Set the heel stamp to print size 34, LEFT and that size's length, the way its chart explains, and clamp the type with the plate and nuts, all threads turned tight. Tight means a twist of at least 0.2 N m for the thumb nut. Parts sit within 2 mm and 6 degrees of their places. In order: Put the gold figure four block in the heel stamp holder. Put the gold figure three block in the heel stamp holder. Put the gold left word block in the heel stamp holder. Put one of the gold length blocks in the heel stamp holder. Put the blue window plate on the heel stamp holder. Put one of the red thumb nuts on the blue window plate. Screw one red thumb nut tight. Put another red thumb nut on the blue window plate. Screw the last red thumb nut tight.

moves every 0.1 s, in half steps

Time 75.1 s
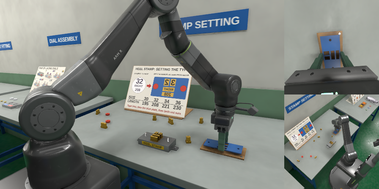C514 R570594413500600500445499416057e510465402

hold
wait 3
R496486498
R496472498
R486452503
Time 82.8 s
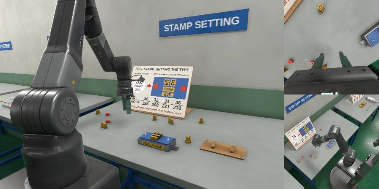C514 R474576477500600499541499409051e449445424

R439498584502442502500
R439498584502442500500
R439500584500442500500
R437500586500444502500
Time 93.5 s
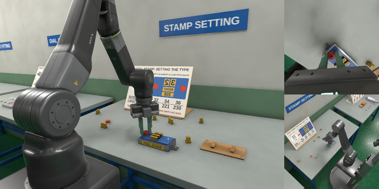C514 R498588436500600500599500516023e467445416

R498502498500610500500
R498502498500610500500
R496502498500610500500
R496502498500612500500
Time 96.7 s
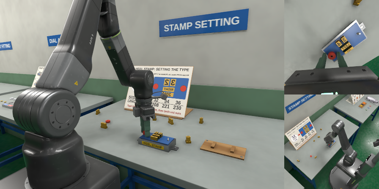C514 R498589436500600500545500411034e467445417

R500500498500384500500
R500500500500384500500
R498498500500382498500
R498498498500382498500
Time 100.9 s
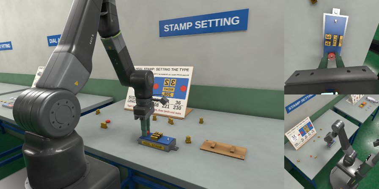C514 R498589436500600500452500412023e467445417

R496500500502616500500
R496500500502616500500
R496500500502614500500
R498500500502600500500
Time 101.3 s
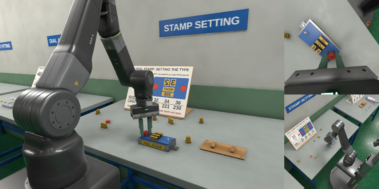C514 R498589436500600500402500481023e467445417

R498500500502580500511
R498500502502546500500
hold
hold
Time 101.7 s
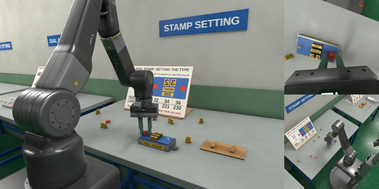C514 R498589436500600500402500520023e467445417

hold
hold
R498498498500494500500
R498498498500468500500
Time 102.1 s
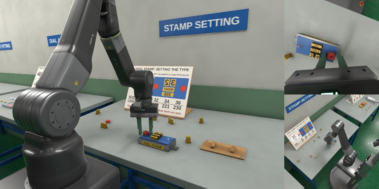C514 R498589436500600500402500518034e467445417

R500500498500436500500
R500500498500410500500
R500498498500392500500
R498498498500384500500
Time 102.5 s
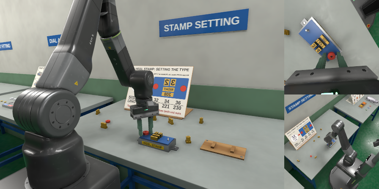C514 R498589436500600500411500455034e467445417

R498500498500384500500
R500500500500384500500
R500498500500384500500
R500498498500384500500
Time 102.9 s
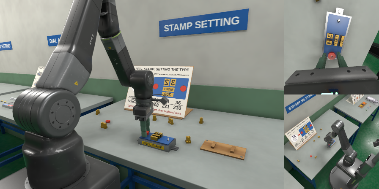C514 R498589436500600500479500402034e467445417

R498500498500384500500
R498500498500384500500
R498498498500384500500
R500498498500384500500
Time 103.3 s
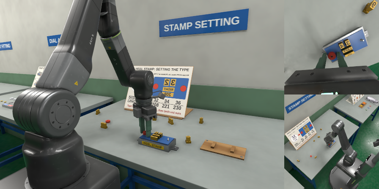C514 R498589436500600500563500423034e467445417

R500500498500384500500
R500500498500384500500
R500498500500384498500
R498498500500384498500
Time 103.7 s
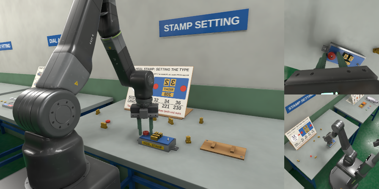C514 R498589436500600500600500501034e467445417

R498498498500384500500
R500500498500382500500
R500500498500382500500
R498498498500384500500
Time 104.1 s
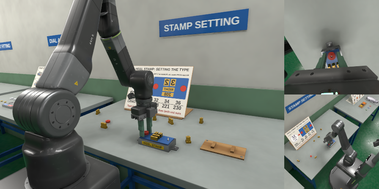C514 R498589436500600500561500579034e467445417

R498498498500384500500
R500500498500384500500
R500500500500388500500
R500498500500402500500
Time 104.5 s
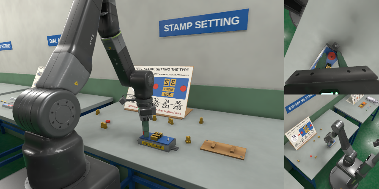C514 R498589436500600500478500598034e467445417

R498498498500422500466
R498498498502456500500
R498500498502486500500
R500500498500498500500
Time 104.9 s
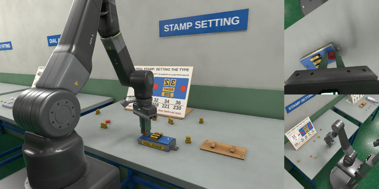C514 R498589436500600500444500583023e467445417

hold
hold
R500500500500532500500
R500500500500568500500
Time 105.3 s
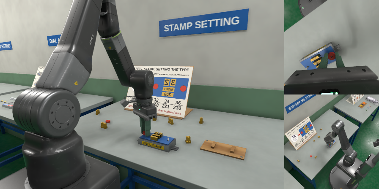C514 R498589436500600500452500588023e467445417

R500500500500592500500
R500500500500608500500
R500500500500616500500
R500500500500616500500
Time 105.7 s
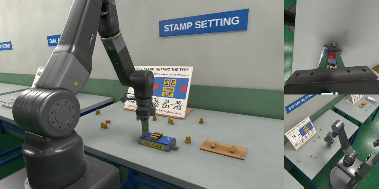C514 R498589436500600500529500596023e467445417

R500500498500616500500
R500500498500616500500
R498500498500616500500
R498498498500616500500
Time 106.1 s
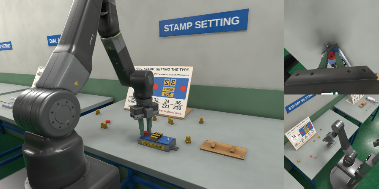C514 R498589436500600500593500538023e467445417

R498498498500616500500
R498498498500616500500
R498498498500618500500
R498498498500618500500
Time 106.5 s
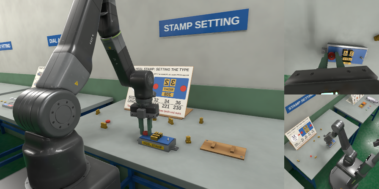C514 R498589436500600500587500451023e467445417

R498498498500616500500
R498498498500616500500
R496498498500616500500
R496498498500616500500
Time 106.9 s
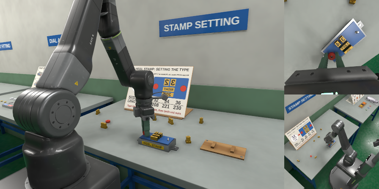C514 R498589436500600500517500401023e467445417

R496498498502616500500
R496498498502616500500
R496498500502616500500
R496498500502616500500
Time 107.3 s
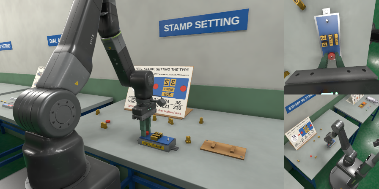C514 R498589436500600500434500425023e467445417

R496498500502618500500
R498498500502614500500
R498498500502598500500
R498498500502578500511
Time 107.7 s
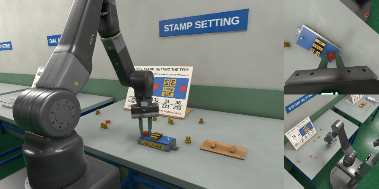C514 R498589436500600500400500499023e467445417

R498498500502546500500
hold
R498498500
R498498498500494500500
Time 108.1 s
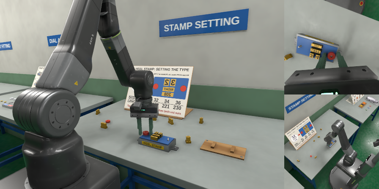C514 R498589436500600500402500519034e467445417

R498498498500468500500
R500500498500436500500
R500500500500408500500
R500498500500392500500
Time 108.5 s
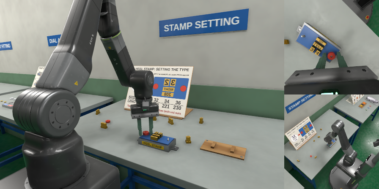C514 R498589436500600500403500475034e467445417

R498498498500386500500
R498500498500384500500
R500500498500384500500
R500498498500384500500
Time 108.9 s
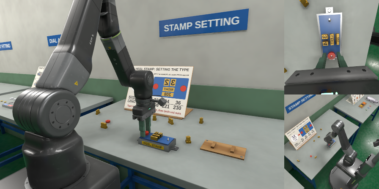C514 R498589436500600500448500414034e467445417

R498498498500384500500
R498500498500384500500
R500500500500384500500
R500498500500384500500
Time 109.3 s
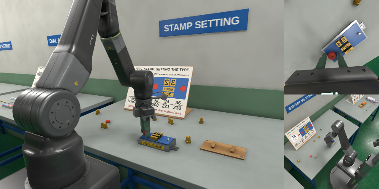C514 R498589436500600500544500410034e467445417

R498498498500384500500
R498498498500384500500
R500500498500384500500
R500500498500382500500
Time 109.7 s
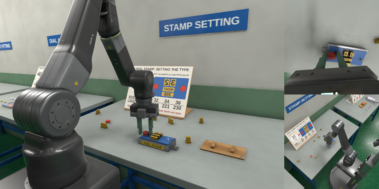C514 R498589436500600500598500478034e467445417

R500498498500382500500
R498498498500384498500
R498500498500384498500
R500500500500384500500
